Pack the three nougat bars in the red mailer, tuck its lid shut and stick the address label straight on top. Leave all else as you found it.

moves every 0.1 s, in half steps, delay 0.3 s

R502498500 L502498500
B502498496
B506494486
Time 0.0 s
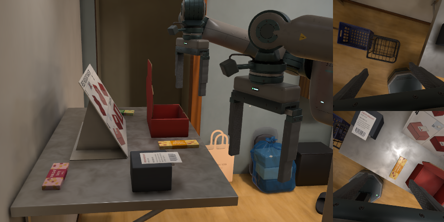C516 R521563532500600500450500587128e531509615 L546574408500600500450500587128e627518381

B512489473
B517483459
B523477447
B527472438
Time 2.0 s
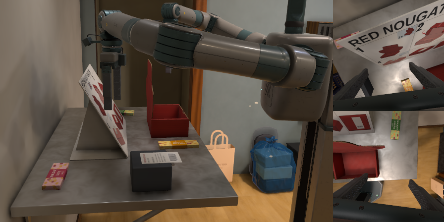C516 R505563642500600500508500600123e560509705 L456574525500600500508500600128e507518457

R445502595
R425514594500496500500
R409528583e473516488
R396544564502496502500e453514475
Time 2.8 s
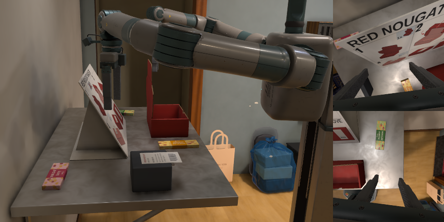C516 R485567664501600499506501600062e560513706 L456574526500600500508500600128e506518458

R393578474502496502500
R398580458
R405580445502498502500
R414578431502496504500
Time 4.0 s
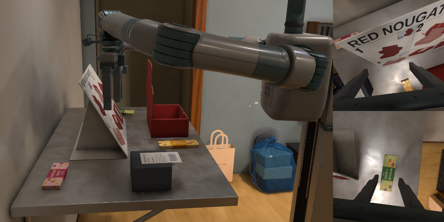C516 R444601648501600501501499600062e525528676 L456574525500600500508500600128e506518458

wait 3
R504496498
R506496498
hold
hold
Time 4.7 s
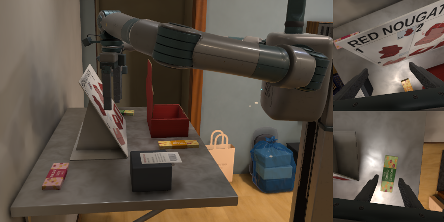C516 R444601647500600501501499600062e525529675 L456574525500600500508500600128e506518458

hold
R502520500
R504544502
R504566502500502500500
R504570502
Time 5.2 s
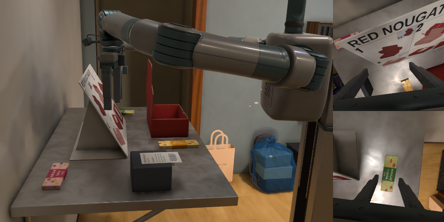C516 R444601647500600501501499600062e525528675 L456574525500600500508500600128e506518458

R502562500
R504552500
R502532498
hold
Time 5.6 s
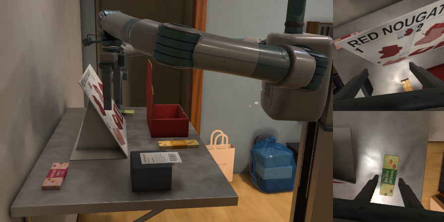C516 R444610648500600501502499600062e525533676 L456574526500600500508500600128e506518458

hold
hold
R502496500500500500497
hold
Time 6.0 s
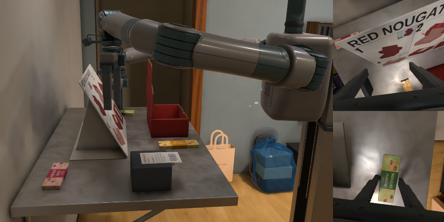C516 R444617648500600501502499600062e524537675 L456574526500600500508500600128e506518458

hold
R502498498500500500497
hold
R502498498500500500497
hold
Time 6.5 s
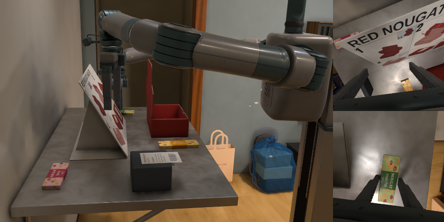C516 R444617648500600500502500600059e524537675 L456574525500600500508500600128e506518458

R504498500500500502497
hold
R504498500500500500497
hold
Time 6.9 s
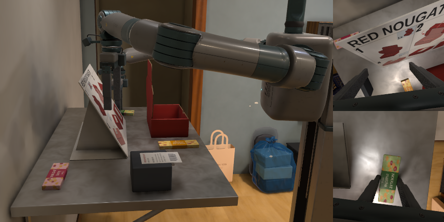C516 R444617648500600500502500600053e524537675 L456574525500600500508500600128e506518458

hold
hold
hold
R502494498
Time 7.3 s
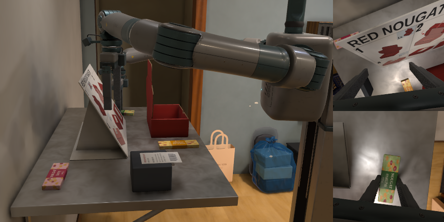C516 R444617648500600500502500600048e524537676 L456574526500600500508500600128e506518458

R504474500
R512452507500504500500
R539432524500518502500e528462540
R570424542500530500500e552456567
R597424554500540500500e575454588
R611424552500544500500e581460589
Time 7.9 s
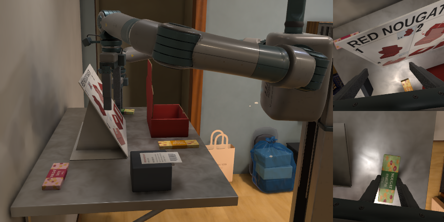C516 R445615648500600500502500600048e525536676 L455574526500600500508500600128e506518458

R620426545500546500500e587458585
R624428533500546498500
R629432517498546498500
R632436502498548498500
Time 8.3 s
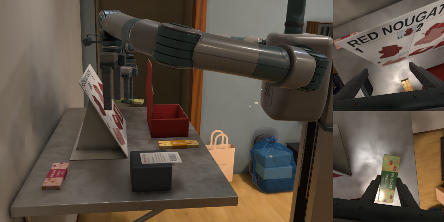C516 R458602655499600501522500598048e536528690 L456574526500600500508500600128e506518458

R633440482498548498500
R632446465500548498500
R627454445500546498500e547480525
R618462427500546498500e527478512
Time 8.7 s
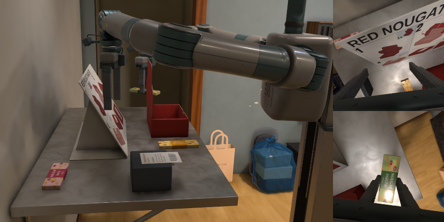C516 R478591659499600500547500588048e552522703 L456574526500600500508500600128e506518458

R608472406498546498500e504474496
R594482389498546498500e479472481
R575492376498546498500e452470463
R556502365500546498500e427468446
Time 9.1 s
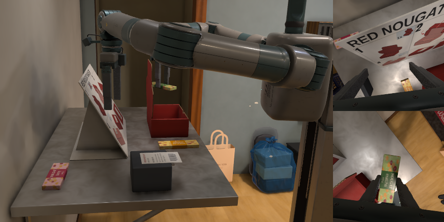C516 R499583652499600501569500572048e563519709 L456574526500600500508500600128e506518458

R536510360498546498500e408470427
R518518355498546498500e395474410
R500524356498546498500e392478400
R486530361498544498500
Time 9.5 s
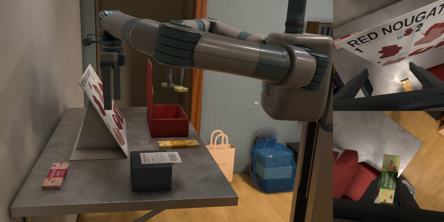C516 R512582633499600501586500552048e558514705 L456574526500600500508500600128e506518458

R479528381498540500500
R477524405498532500500
R485514441498520500500
R494506470
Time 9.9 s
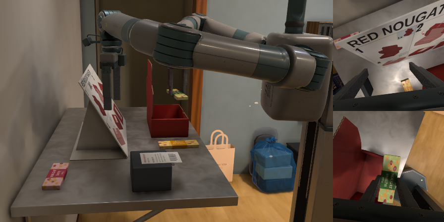C516 R513585610500600501596499527048e540509689 L456574526500600500508500600128e506518458

hold
hold
R502498500500500502500
hold
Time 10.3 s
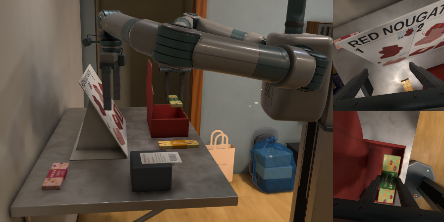C516 R510589598501600500599499513048e531509679 L455574525500600500508500600128e506518458

hold
hold
R494518500
R486540499
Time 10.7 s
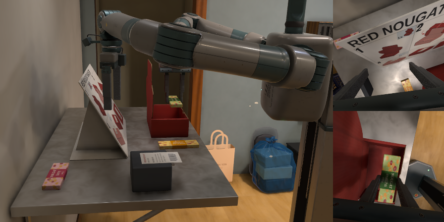C516 R510589597500600500599500513048e531509679 L456574525500600500508500600128e506518458

R484564499
R486576499e482546493
R492582500e482548491
R498582500e484544491
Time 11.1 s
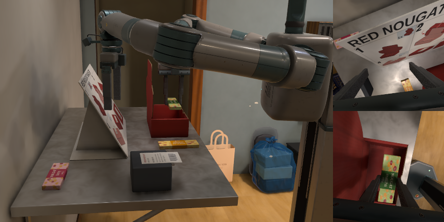C516 R508593597500600500599500513048e530511678 L456574525500600500508500600128e506518458

R502578500e486548493
R502570500
R502556500
R502538498
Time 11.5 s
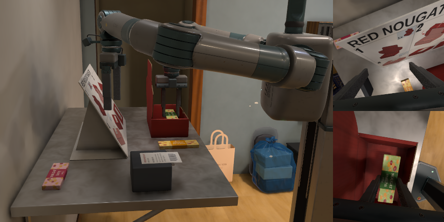C516 R506607597500600500599500513048e527519677 L456574525500600500508500600128e506518458

R502520500
hold
R502500500
hold
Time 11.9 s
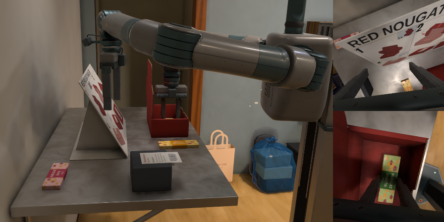C516 R506616597500600500599500513048e526525677 L456574525500600500508500600128e506518458

hold
R502500500500500500514 L502498500500500500460
L502498500500500500460
L502498500500500500460
L502498500500500500470
hold
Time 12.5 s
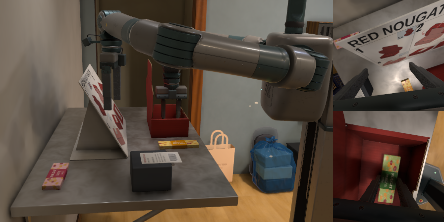C516 R506617597500600500599500513057e526526676 L456574525500600500508500600123e506518458

hold
R502484500 L507494484500508500500
R502460500 L510486459500522502500
R502428500 L508486424500540502500
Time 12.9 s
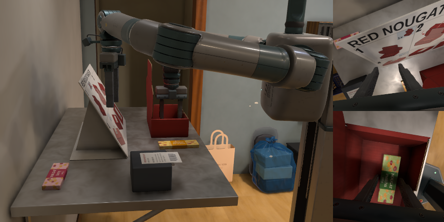C516 R506617597500600500599500513062e526526677 L455574525500600500508500600062e506518458

R502402498e512442503 L498494394500558504500
R510386499e518432505 L481510375498570504500
R522382503e524428509 L461528370498576504500
R531384520e537434524 L447542377498578502500
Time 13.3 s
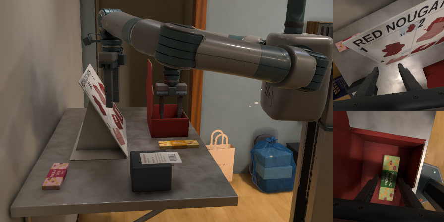C516 R506612598500600500599500513062e527523677 L456573520500600500518500598062e508518453

R537390548 L434552386496578504500
R532398572 L428560398496578504500
R521404591 L419568407496578506500
R502410600 L412574419496578506500e483534521
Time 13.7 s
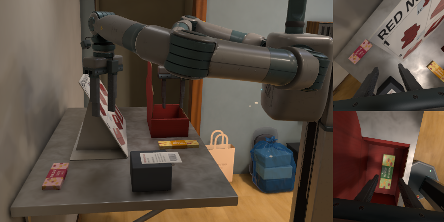C516 R509593598500600500599500513062e531511679 L451576499498600500556501583062e514522442

R488416603e574484564 L406582433496576506500
R478422607e567490554 L407580451494570506500
R470426608e560492545 L418570469494560506500
R464432610e552500539 L441552485496544504500
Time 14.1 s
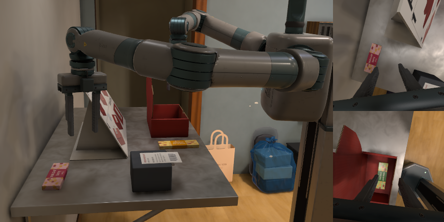C516 R513576611500600500599500513062e543505691 L438587483496600501587503550062e514529440

R458438612e544502533 L468528496498526504500
R453446614
R451456613
R454472608
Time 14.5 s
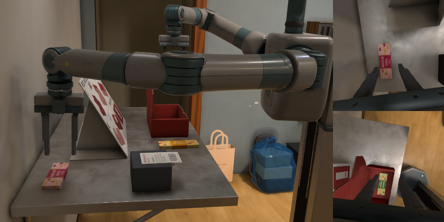C516 R508564629500600500599500513062e555504700 L424600476495600500599505516062e509533449

R461490592
R474502567 L500498500
R488504535
R497502514
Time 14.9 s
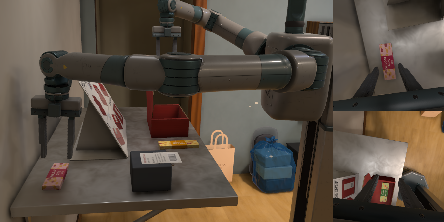C516 R500556648501600499599500513062e561505704 L422601476493600500599507511062e508534450

hold
hold
hold
hold
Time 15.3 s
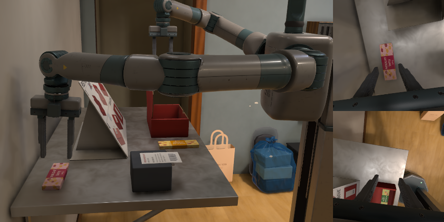C516 R496557657501600500599500513062e563507706 L422601476493600500599507511062e508534450

hold
L504496500
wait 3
L504498498
hold
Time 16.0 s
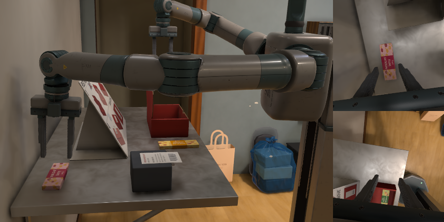C516 R496557657500600500599500513062e563508706 L422601476493600500599507511062e508534450

hold
L502522500
L500546502
L498566502500502500500
L496570502
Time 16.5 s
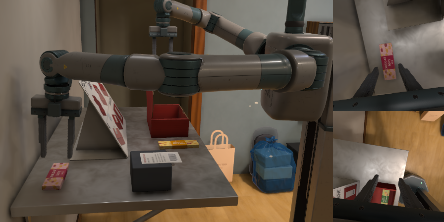C516 R496557657500600500599500513062e563508706 L422601476493600500599507511062e508534450

L498564502
L500552502
L502532500
hold
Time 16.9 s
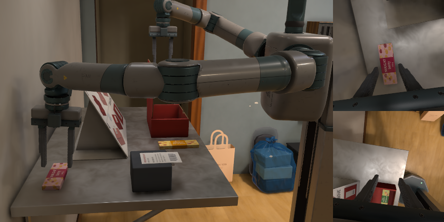C516 R496557657500600500599500513062e563508706 L421610476494600500599506511062e507539451

L502504498
hold
hold
L502498500500500500497
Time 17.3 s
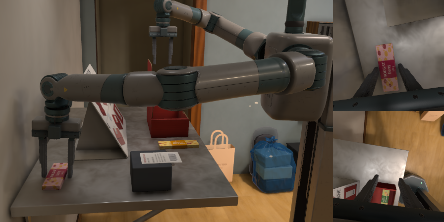C516 R496557657500600500599500513062e563508706 L421617477493600500599507510062e507543452

L502498500500500500496
hold
L502498498500500500497
hold
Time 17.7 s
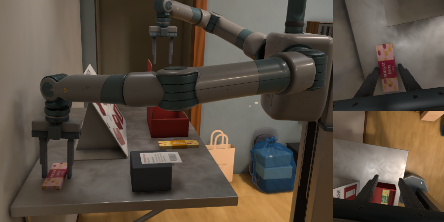C516 R496557657500600500599500513062e563508706 L421617477493600500599507510058e507543452

L502498498500500500497
hold
L504496500500500500497
hold
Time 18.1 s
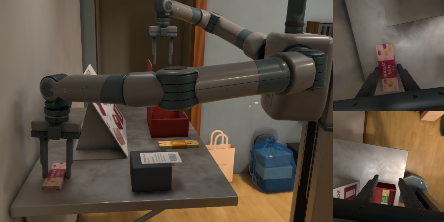C516 R496557657500600500599500513062e563508706 L421617477494600500599506510052e507543452

L504496500500500500497
hold
hold
L502498500500500500497
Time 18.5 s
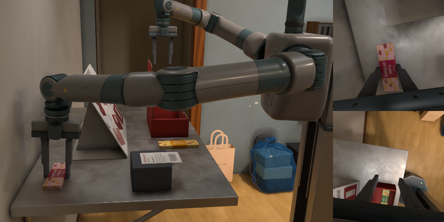C516 R496557657500600500599500513062e563508706 L421617477494600500599506510049e507543452

hold
L502486500
L502468500
L510438499
L522412497
L538392496
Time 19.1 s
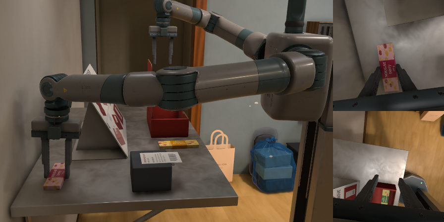C516 R496557657500600500599500513062e563508706 L421617477494600500599506510047e507543452

L550382497e522442457
L556394495e529446454
L556418495500500500500
L546450497
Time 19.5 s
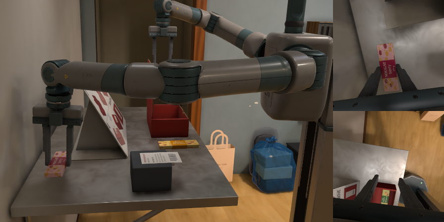C516 R496557657500600500599500513062e563507706 L423605477494600499599506510047e509537448

L528474498
hold
hold
hold
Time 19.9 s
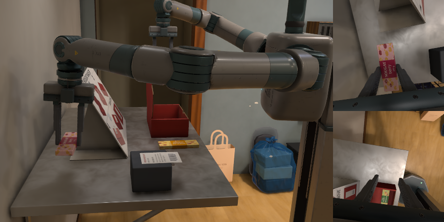C516 R496557657500600500599500513062e563508706 L432590476493600499599507510047e514530440

R502498500
B499500500
B492499500
B480496500
B465493500
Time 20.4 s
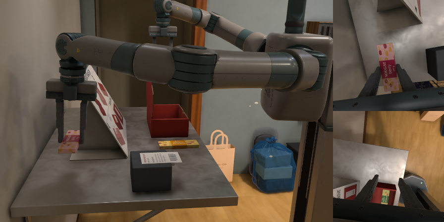C516 R496557657500600500599500513062e563508706 L433589476493600499599507510047e515529439

B453491500
B444490500
B440489500
B440489500
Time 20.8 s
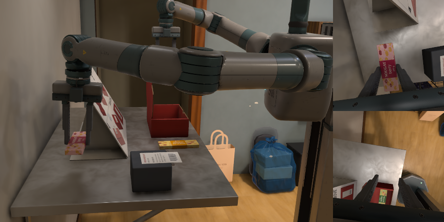C516 R502557657501600500599499513062e571508707 L440590476494600500599506510047e522529439

B444489500
B452491500
L500500500 B463493500
B477496500
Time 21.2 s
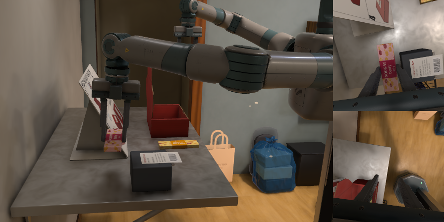C516 R529556660500600500599500513062e595508710 L466589479493600499599507510047e547529442

B491498500
hold
hold
hold
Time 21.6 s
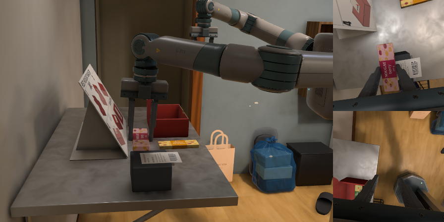C516 R546556662500600500599500513062e611508711 L483589481493600499599507510047e563529444

hold
hold
hold
hold
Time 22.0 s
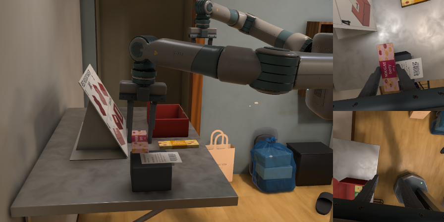C516 R544557662501600500599499513062e611508711 L481590481494600499599506510047e563529444

hold
hold
hold
L506496504
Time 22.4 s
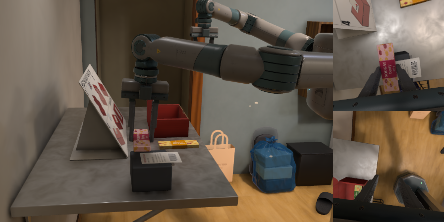C516 R545557662500600500599500513062e612508711 L482589481493600499599507510047e564529444

L511498525
L519498549
L533496582500500498500
L546494603
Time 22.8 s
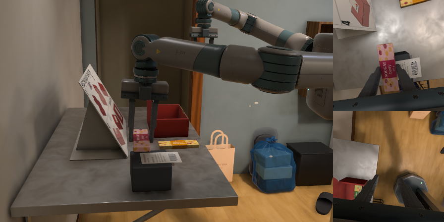C516 R545557662500600500599500513062e612508711 L483589481494600499599507510047e564529444

L555492617e478496535
L559494620500500498500e480496535
L559494622e478492541
L559494622502498496500e475494547
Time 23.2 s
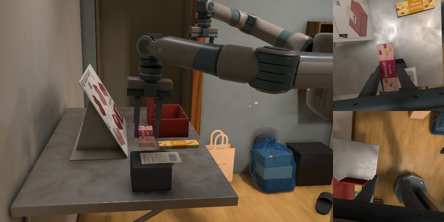C516 R545557662500600500599500513062e612508711 L487589492494600499599506510047e562529446

L557494621
L557494621
L555494623
L555496625500500498500
